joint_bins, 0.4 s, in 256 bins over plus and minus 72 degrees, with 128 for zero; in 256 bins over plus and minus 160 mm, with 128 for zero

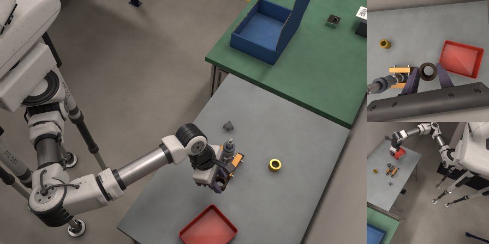R joints 52 103 -82 107 -96 78 54, 808 34 973, 43 3 -90, 7 -100 0, 39. Torso joints 580. Base. Camera 877 -356 1932, -23 47 -85, 90 43 0

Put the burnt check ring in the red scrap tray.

139 121 119 128 116 121 133 69 128 128 128 128
